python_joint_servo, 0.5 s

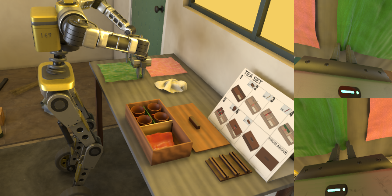R joints 72 -3 -103 64 -101 72 -20, 439 66 13, 0 0 -100, 100 2 0, 21. L joints 82 53 -115 94 81 -59 -43, 431 288 13, 1 0 -100, -100 -2 -1, 19. Torso joints 434. Base. Camera -58 -1337 803, 31 79 -53, 94 -32 7
right.servo_j([1.264, -0.057, -1.794, 1.115, -1.766, 1.257, -0.350])
right.gripper.move(0.021)
left.servo_j([1.431, 0.919, -2.010, 1.646, 1.421, -1.027, -0.759])
left.gripper.move(0.019)
torso.move(0.434)
base.move(0.000, 0.000, 0.000)

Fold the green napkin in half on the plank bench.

right.servo_j([1.260, -0.050, -1.800, 1.140, -1.775, 1.252, -0.329])
right.gripper.move(0.011)
left.servo_j([1.413, 0.932, -2.000, 1.665, 1.401, -1.029, -0.748])
left.gripper.move(0.011)
torso.move(0.435)
